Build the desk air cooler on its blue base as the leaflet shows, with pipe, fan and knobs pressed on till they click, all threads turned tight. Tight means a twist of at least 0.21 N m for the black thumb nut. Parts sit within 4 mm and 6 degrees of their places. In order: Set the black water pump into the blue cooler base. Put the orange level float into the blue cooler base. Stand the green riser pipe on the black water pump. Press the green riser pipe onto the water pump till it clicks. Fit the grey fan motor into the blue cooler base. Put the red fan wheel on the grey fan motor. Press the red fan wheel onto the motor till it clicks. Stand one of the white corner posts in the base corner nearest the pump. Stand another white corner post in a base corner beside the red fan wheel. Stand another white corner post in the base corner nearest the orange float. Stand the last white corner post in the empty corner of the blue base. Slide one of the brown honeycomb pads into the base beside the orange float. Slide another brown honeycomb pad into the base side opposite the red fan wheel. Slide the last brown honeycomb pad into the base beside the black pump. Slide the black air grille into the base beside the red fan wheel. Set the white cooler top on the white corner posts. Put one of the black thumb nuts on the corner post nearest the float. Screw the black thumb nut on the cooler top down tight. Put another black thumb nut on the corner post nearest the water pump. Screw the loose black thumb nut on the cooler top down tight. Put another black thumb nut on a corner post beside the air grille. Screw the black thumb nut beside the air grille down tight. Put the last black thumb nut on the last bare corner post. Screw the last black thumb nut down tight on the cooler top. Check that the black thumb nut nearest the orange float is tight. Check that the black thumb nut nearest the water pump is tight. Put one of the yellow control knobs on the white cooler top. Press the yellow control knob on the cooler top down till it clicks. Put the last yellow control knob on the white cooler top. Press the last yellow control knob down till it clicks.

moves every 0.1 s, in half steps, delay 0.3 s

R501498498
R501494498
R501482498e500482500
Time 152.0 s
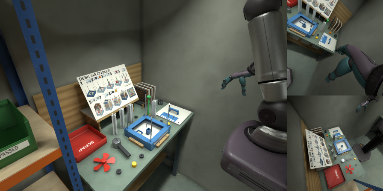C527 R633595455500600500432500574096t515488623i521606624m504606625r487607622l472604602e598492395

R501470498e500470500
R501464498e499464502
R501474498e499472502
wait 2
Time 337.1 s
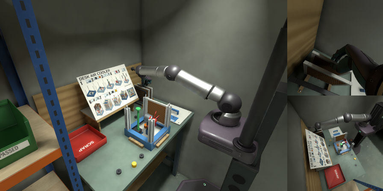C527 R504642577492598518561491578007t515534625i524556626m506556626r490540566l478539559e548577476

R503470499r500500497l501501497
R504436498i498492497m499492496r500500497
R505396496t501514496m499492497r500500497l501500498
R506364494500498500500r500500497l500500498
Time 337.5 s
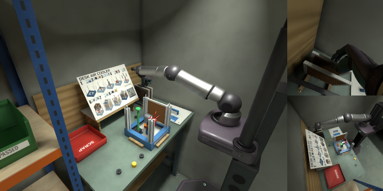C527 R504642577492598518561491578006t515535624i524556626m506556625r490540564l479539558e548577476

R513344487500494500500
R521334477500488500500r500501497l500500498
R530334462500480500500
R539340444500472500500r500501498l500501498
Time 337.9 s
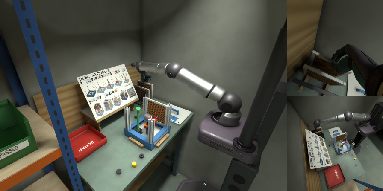C527 R504630577492598518561491578005t515535624i524556625m506555626r490540561l479540555e549571476

R539352421500462500500
R535364400500452500500e587346398
R518382378500444500500r500501499l500501499
R498398363499440502500
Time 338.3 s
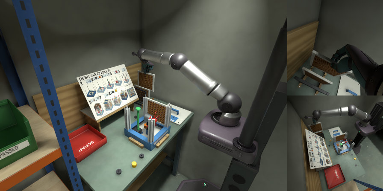C527 R507606573490598517555491583005t515535624i524556625m506555626r490541558l479540553e554555469

R479414352499436502500
R465426348499436502500r499501499l500500499
R459436344497434501500
R457444343497434501500
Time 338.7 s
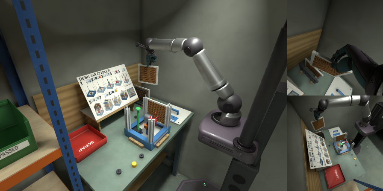C527 R510587556486598514531491595005t515535624i524556625m506555626r490542557l478542552e568532453

R456450340499432502500
R460454338499430502500
R461458336499428502500
R464462336499428502500
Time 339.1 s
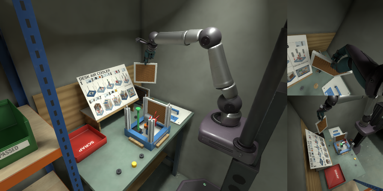C527 R504576533482598507498492600005t515535624i524556625m506555626r490542556l478542551e582521441

R465472334497426501500
R467484333497428501500
R471510342497430501500
R475534359499438502500
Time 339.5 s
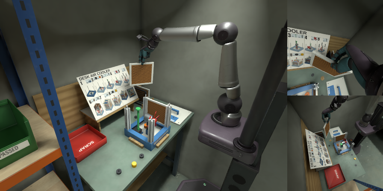C527 R497570509480598500462492592005t515535624i524556625m506555626r490542556l478542551e595516435

R483560396499454502500
R492570437499472502500
R497556470
R502534489
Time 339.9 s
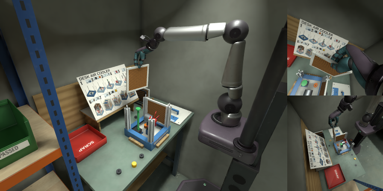C527 R492570484481598492431493572005t515535624i524556625m506555626r490542556l478542551e602514432

hold
hold
hold
hold
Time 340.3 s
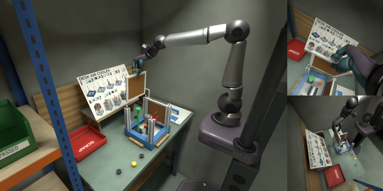C527 R491579476482598489423493564005t515535624i524556625m506555626r490542556l478542551e603514431

hold
hold
hold
R503498502
hold
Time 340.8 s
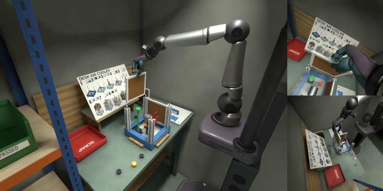C527 R491580476482598489423493564005t515535624i524556625m506555626r490542556l478542551e603514431

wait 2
R504504500502496497500
R504512500504492493500
R504530500
R504544500
R504540500
hold
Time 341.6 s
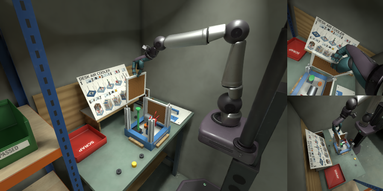C527 R491580476483598490422493562005t515535624i524556625m506555626r490542556l478542551e602514432

hold
hold
hold
R503504502
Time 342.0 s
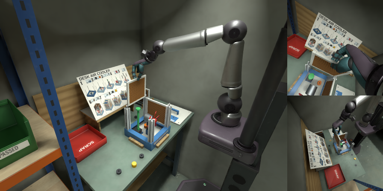C527 R491586476485598490421494561005t515535624i524556625m506555626r490542556l478542551e601515432

R502512501
R504516500
R503516499
hold
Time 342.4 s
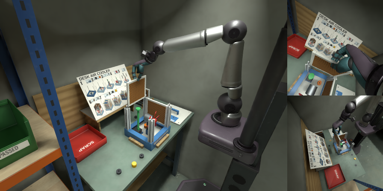C527 R491587476485598490421494561005t515535624i524556625m506555626r490542556l478542551e601515432

R504506500
hold
hold
Rt502515495i499493498r500501500
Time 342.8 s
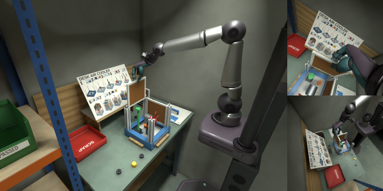C527 R491589476485598490421494561005t515535624i524556625m506555626r490542556l478542551e600515433

hold
R503502499
R503526499
R503556499
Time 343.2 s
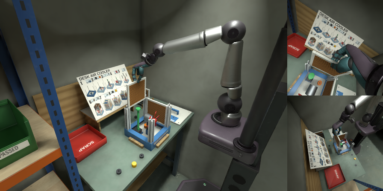C527 R491590476485598490421494561005t516535624i524556626m506555626r490543556l478542551e600515433

R504580500
R504592500
R504596500500500500500
R504598500
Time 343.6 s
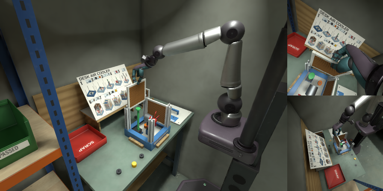C527 R491594476485598490421494561005t516535624i524556626m506555626r490543556l478542551e599515433

R504598500
R503598499
R503596499
R505594499
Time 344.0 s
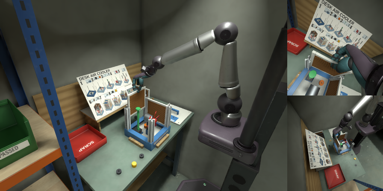C527 R491609476485598490421494561005t516535624i524556626m506555626r490543556l478542551e593516435

R504574500
R504552500
R504532500
R504520500
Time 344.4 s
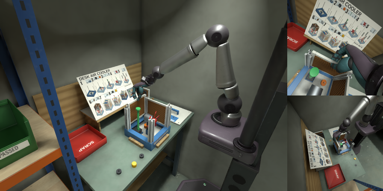C527 R491624476486598490421495561005t516535624i524556626m506555626r490543556l478542551e586519438

R504514500
hold
hold
hold
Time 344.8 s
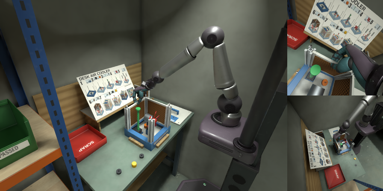C527 R491630476485598490421494561005t516535624i524556626m506555626r490543556l478542551e582521440

Rt501511496i499495498m500495497
Rt500504499i500498499m500498499
Rt500499500i500501500m500501500
Rt500497500i500503500m500503500
Rt500495500i500505500m500505500
Rt500491500i499510500m500510500r500498503l501499504
Rt500495500i499508500m500508500r500499503l500499503
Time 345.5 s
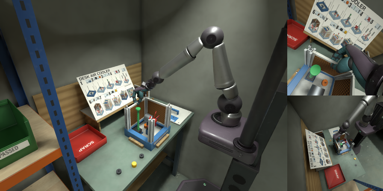C527 R491630476485598490421494561008t516534625i524557626m506556626r490543556l478542551e581521440

Rt500499500i500504500m500504500r500498507l501498506
Rr500500504l500500503
Rr500500504l500500503
R503494499r500500502l500500502
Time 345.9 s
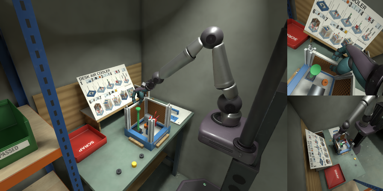C527 R491630476485598490421494561024t515527625i523566626m506566626r490542559l478541554e581521440

R503468499r500500502
R502438504500502500500
R504408521500516500500r500499501l501500501
R508394545500532500500
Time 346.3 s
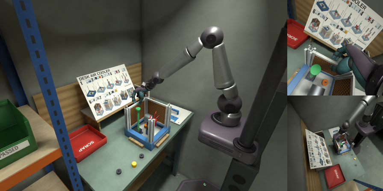C527 R491630476486598490421494561023t516528625i524566626m506566626r490541564l478540558e581521440

R512396580502554501500r500499501
R515410614502570501500l500499501
R519436642502578501500
R521458660502580501500
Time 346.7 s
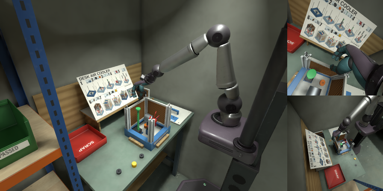C527 R491618480485598491426494567023t516528625i524566626m506566626r490540565l479540559e586519436

R521480667502578501500
R521494671503574502500
R522508669503572502500
R522518669504572500500
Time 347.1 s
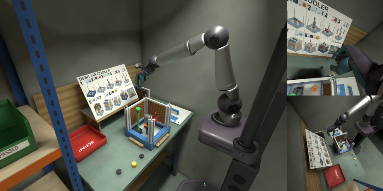C527 R493608501483598498458494590023t516528625i524566626m506566626r490540566l478539560e581520429

R521526667503572499500
R519536666503572499500
R518546663502572501500
R519560659502574501500
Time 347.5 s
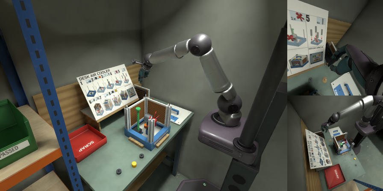C527 R496609526483598506495493600023t516528625i524566626m506566626r490540566l478539560e566528432

R518576644502574501500
R514592623503572499500
R512596589503560499500
R507590554503542499500
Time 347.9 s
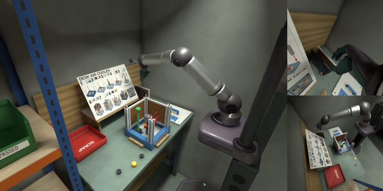C527 R498616551487598512532493594023t516528625i524566626m506566626r490540566l478539560e550545445

R505564526502524501500
hold
hold
hold
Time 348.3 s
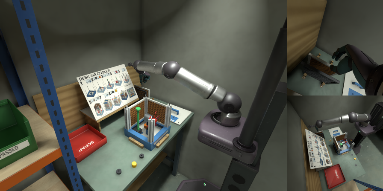C527 R500630565492598517559491580023t516528625i524566626m506566626r490540566l478539560e542567461

R503500499
hold
R503502499
R503520499
R502540501
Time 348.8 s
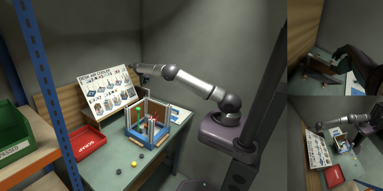C527 R500633566492598517562491578023t516528625i524566626m506566626r490540566l478539560e542571463

R502550501
R503548499
R503532499
hold
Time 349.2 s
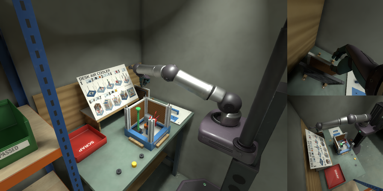C527 R500637566492598517562491578023t516528625i524566626m506566626r490540566l478539560e541572463

hold
R503502499
hold
hold
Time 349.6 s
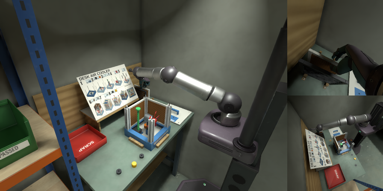C527 R500642566492598517562491578023t516528625i524566626m506566626r490540566l478539560e540575463

Rt499505500i500494500m500494500
hold
Rt500505500i500494500m500494500
Rt500505500i499494500m500494500
Rt500505500i500494500m500494500
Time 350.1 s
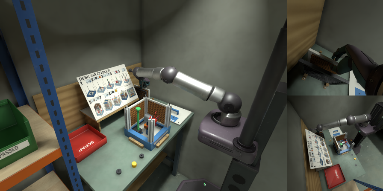C527 R500642566492598517562491578017t515530625i524563626m506562626r490540566l478539560e540575463

Rt500505500i500493500m500494500
Rt500504499i500497499m500498499
Rt501510496i498496497m499496497r500500498l501501498
Rt502516494i498494497m499495496r500500497
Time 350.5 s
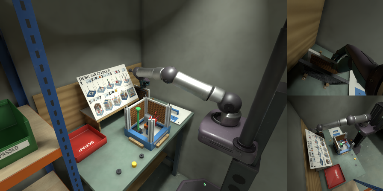C527 R500642566492598517562491578007t515534625i524556626m507556626r490540566l478539560e540575463

Rt502516494i498493497m499494496r500500497l501501497
R503492499m500493497r500500497
R503466499i498492497r500500497l501500498
R503434499r500500497l500500498
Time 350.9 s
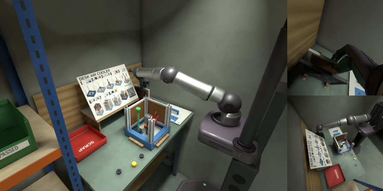C527 R500642566492598517562491578005t515536624i524556626m506556625r490540564l479540558e540576463

R504390498
R506360494r500501497l500500498
R508336484
R510328471r500501497l500501498
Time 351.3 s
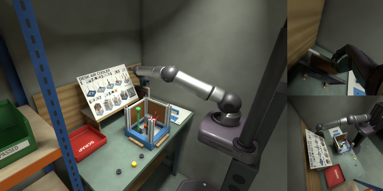C527 R500637566492598517562491578005t515536624i523556626m507556625r490540560l479540555e541574463

R516330451
R518336427
R523356400r500501499l500501498
R523374376500502500500
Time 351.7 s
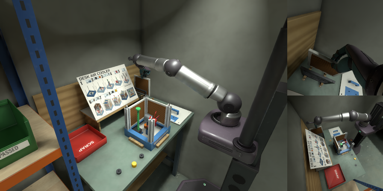C527 R500614564492598517562491578005t515536624i523556626m507556625r490541557l478541553e544564462

R524400356
R521418342
R517434333499502502500
R510442329
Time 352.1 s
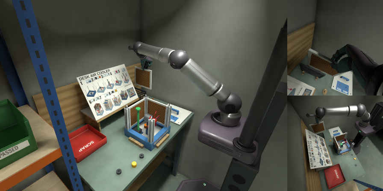C527 R503592549492598518562491578005t515536624i523556626m507556625r490542556l478542551e548550450

R506444328
R499446327500500500500
R494446328
R490448326500500500500
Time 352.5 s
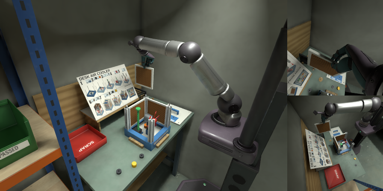C527 R505581524491598518562492578005t515536624i523556626m507556625r490542556l478542551e556537431

R488450327
R484452325
R483458324499502502500
R481466323
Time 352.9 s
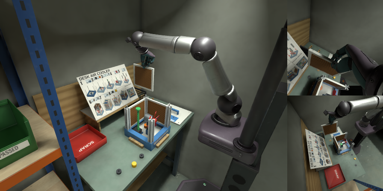C527 R503573499491598518562492578005t515536624i523556626m507556625r490542556l478542551e565530416

R484478322
R485496320
R488524327
R491550340
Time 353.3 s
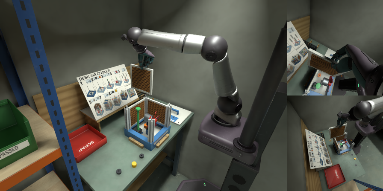C527 R500567472490598518563492577005t515536624i523556626m507556625r490542556l478542551e571528406

R498570380
R501576421499502502500
R503558460
R505534484
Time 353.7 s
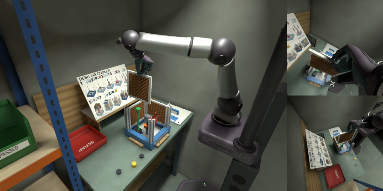C527 R498571447490598518563492577005t515536624i523556626m507556625r490542556l478542551e574529398

R504514493500500500500
hold
hold
Rt501514495i499492497r499501500
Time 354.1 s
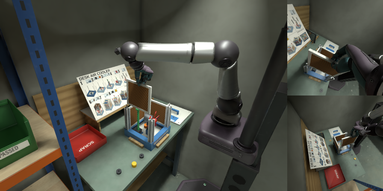C527 R498580439489598518564493577005t515536624i523556626m507556625r490542556l478542551e575530393

hold
R503504502501498498500
R501514503499494497500
R501532503
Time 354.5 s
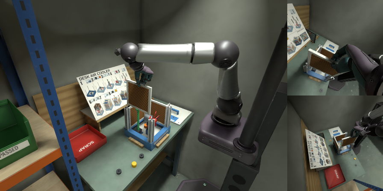C527 R498580439490598518563492577005t515536624i524556626m507556625r490543556l478542551e575530393

R502546501
R504550500
R504544500
R504530500
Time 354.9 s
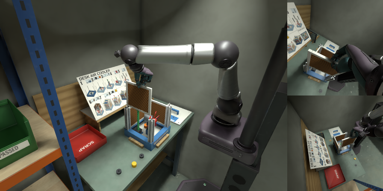C527 R498583439491598518562492578005t515536624i524556625m507556625r489543556l478542551e575530393

hold
hold
hold
hold
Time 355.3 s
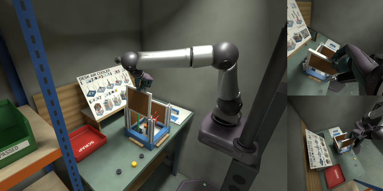C527 R498589439491598518561491579005t515536624i524556625m507556625r489543556l478542551e575531392

R499488502
R499476502501500498500
R498476503498504496500
R501482503495506492500
hold
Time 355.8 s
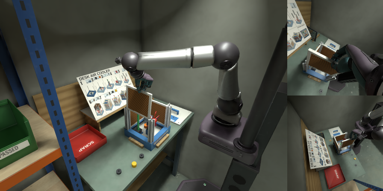C527 R498589439491598518561492579005t515536624i524555625m507556626r489543556l478542551e575531391

R503496502496504495500
hold
hold
hold
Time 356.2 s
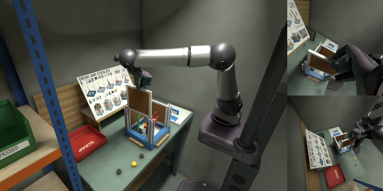C527 R498587439494599516563491577005t515536624i524555625m507556626r489543556l478542551e573532392

R504498500502502501500
R504498500505504503500
R504500500
R504504500
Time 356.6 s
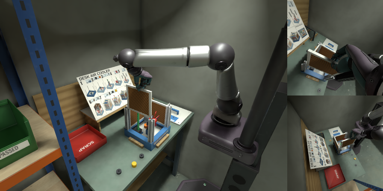C527 R498587439495599516563491577005t515536624i524555625m507556626r489543556l478542551e572532393

R504512500t503515496m499492496
R504520500
R504518500
R503512499
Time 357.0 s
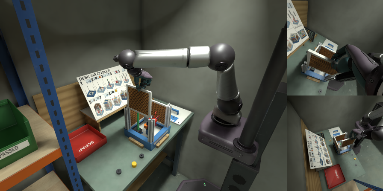C527 R498587439494598518565490576005t515536624i524555625m507556626r489543556l478542551e572533392

hold
hold
R503498499
R503488499
R503486499
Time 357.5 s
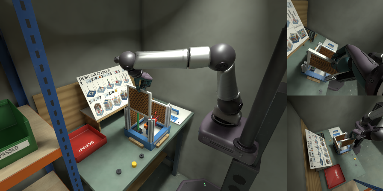C527 R498588440494598518565490576005t515536625i524555625m506555625r489543556l478542551e572533392

R502486501499500502500
R503488502498496503500
R503492502495494504500
hold
